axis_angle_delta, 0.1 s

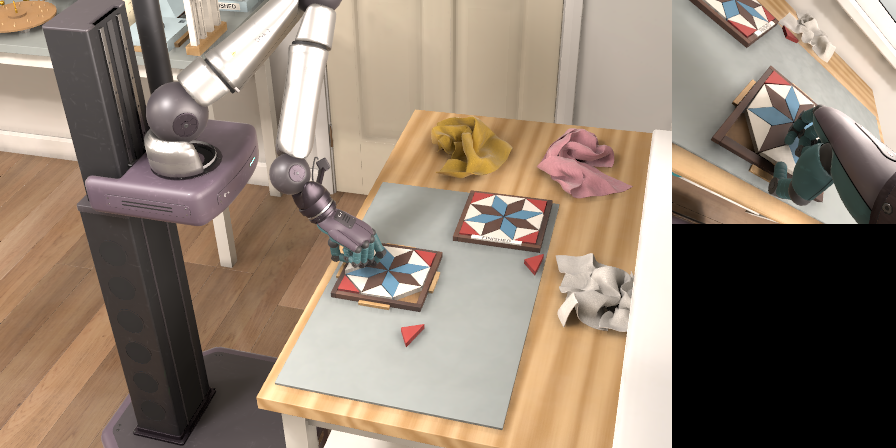R 399 2 21, 0 0 -100, 100 2 0, 15, tips 17 26 107, 17 67 108, 6 44 68, -10 41 61, -22 40 55. Base. Camera 891 -1338 1123, -30 76 -57, 94 32 -7

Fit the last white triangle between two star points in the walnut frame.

position: 0.2 0.1 -0.3; rotation: -0.71 0.36 -0.61 0.2; gripper: 1.2; thumb: 0.0 0.1 -0.1; index: 0.0 -0.3 -0.1; middle: 0.0 0.0 0.0; ring: 0.0 0.0 0.0; little: 0.0 0.1 0.0
